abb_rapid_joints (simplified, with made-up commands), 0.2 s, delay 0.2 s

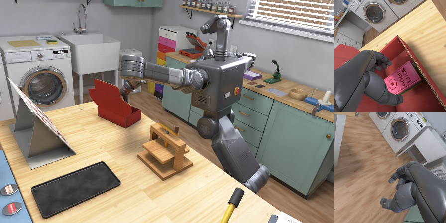R joints 78 81 -70 135 66 -61 39, 407 -262 918, 5 1 -100, 94 34 5, 26, tips 15 19 125, 15 75 126, 6 44 74, -10 40 66, -21 39 60. L joints -29 112 12 130 45 -53 83, 418 366 855, -1 10 -99, -98 -19 -1, 77, tips 15 0 124, 21 -93 125, 4 -93 126, -13 -94 121, -28 -94 107. Torso joints 230. Base. Camera -630 1173 1522, 57 -68 -46, -73 -68 10
T_ROB_R: MoveAbsJ [77.9,81.0,-70.5,134.5,65.6,-60.5,38.6], v10, fine, tool0;
T_ROB_R: g_MoveTo 25.7;
T_ROB_R: Set_thumb [15.3,18.9,124.7];
T_ROB_R: Set_index [15.1,75.3,125.9];
T_ROB_R: Set_middle [6.2,43.7,74.2];
T_ROB_R: Set_ring [-9.6,40.4,65.9];
T_ROB_R: Set_little [-21.4,39.4,59.6];
T_ROB_L: MoveAbsJ [-28.7,112.5,12.3,129.5,44.7,-53.1,83.3], v10, fine, tool0;
T_ROB_L: g_MoveTo 77.3;
T_ROB_L: Set_thumb [14.6,-0.4,124.3];
T_ROB_L: Set_index [21.0,-92.5,125.5];
T_ROB_L: Set_middle [4.0,-92.9,125.6];
T_ROB_L: Set_ring [-12.6,-93.5,121.3];
T_ROB_L: Set_little [-28.2,-94.5,107.3];
Set_torso [230.4];
Set_base [0.0,0.0,0.0];

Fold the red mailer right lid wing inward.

T_ROB_R: MoveAbsJ [77.7,81.0,-70.6,134.5,65.4,-60.4,38.7], v10, fine, tool0;
T_ROB_R: g_MoveTo 25.8;
T_ROB_R: Set_index [15.0,74.6,125.4];
T_ROB_R: Set_middle [6.1,43.0,74.0];
T_ROB_R: Set_ring [-9.7,40.5,65.9];
T_ROB_R: Set_little [-20.9,39.4,59.0];
T_ROB_L: MoveAbsJ [-13.2,117.4,12.3,133.1,61.9,-53.7,72.8], v400, fine, tool0;
T_ROB_L: g_MoveTo 77.2;
T_ROB_L: Set_thumb [14.7,0.0,124.2];
T_ROB_L: Set_index [20.9,-93.0,125.5];
T_ROB_L: Set_middle [4.1,-93.1,125.6];
T_ROB_L: Set_ring [-12.6,-94.2,121.2];
T_ROB_L: Set_little [-28.1,-94.6,107.5];
Set_torso [231.3];
